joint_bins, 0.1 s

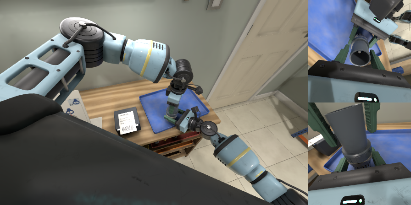R joints 55 19 -66 80 -68 22 -74, 496 87 48, 26 93 -25, 96 -27 0, 60. L joints 114 18 -114 89 -84 70 -23, 494 76 118, 0 2 -100, -100 3 0, 60. Torso joints 472. Base. Head 23 52. Camera 138 29 586, 57 24 -78, 39 -92 0

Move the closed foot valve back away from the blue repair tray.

128 128 128 128 128 128 128 115 128 128 128 128 128 127 169 140 128 128 128 128 128 128
